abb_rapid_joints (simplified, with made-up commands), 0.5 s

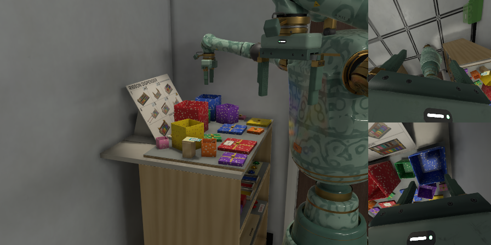R joints 121 89 -101 55 128 -125 41, 321 -737 223, 0 1 -100, -52 -85 -1, 72. L joints 144 72 -105 110 -125 146 -168, 379 379 368, 1 0 -100, 50 -86 0, 110. Torso joints 316. Base. Camera 664 1003 502, -11 -95 -28, -99 12 -3
T_ROB_R: MoveAbsJ [121.2,88.8,-101.0,54.6,127.8,-125.2,40.7], v10, fine, tool0;
T_ROB_R: g_MoveTo 72.0;
T_ROB_L: MoveAbsJ [143.5,72.0,-104.8,110.1,-125.4,146.1,-167.7], v10, fine, tool0;
T_ROB_L: g_MoveTo 110.0;
Set_torso [315.8];
Set_base [0.0,0.0,0.0];

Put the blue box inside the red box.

T_ROB_R: MoveAbsJ [118.9,89.4,-102.3,55.3,126.8,-120.3,38.2], v20, fine, tool0;
